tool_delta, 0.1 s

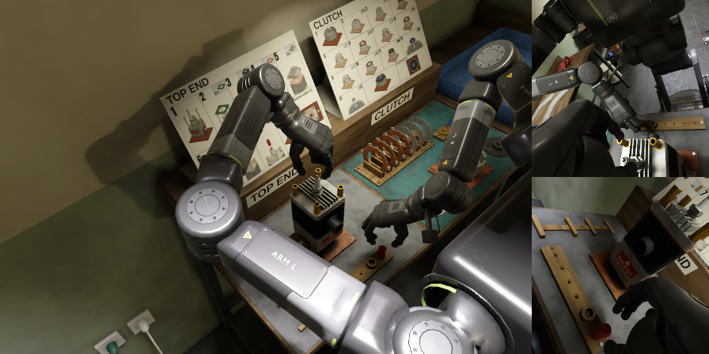R 205 854 573, 0 100 0, -93 0 36, 35, tips 15 22 124, 23 71 125, 6 71 125, -10 40 66, -22 39 60. L 39 637 612, 0 100 0, -94 0 34, 20, tips 16 -22 124, 15 -71 125, 6 -44 69, -10 -40 62, -22 -40 56. Base. Camera 1787, -7 72 69, 100 10 0

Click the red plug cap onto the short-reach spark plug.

R501501500500500500499t500500500l500500499 L558513505500500457499t499500500i500500500m500501504r500500501l500500502 B500500500
